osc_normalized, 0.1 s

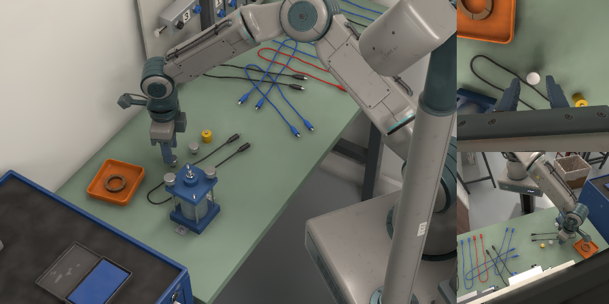R 498 409 55, -1 0 -100, 89 -46 -1, 40. Base. Camera -678 629 1336, 65 -20 -74, -34 -94 -5

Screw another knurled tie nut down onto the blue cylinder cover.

[0.002, -0.002, -0.044, 0.000, 0.000, 0.000, 0.28, 0.000, 0.000, 0.000]
